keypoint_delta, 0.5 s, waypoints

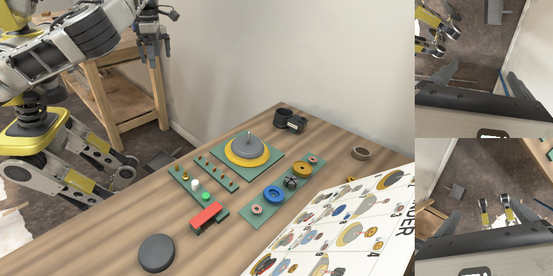R -185 261 769, 0 100 0, 7 0 -100, 110. L -228 326 974, 0 100 0, 78 0 63, 110. Base. Camera 1289, -1 63 78, 100 1 0

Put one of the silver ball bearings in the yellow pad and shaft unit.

R500500500500500499500500499 L500500500501500500500500500 B643502512
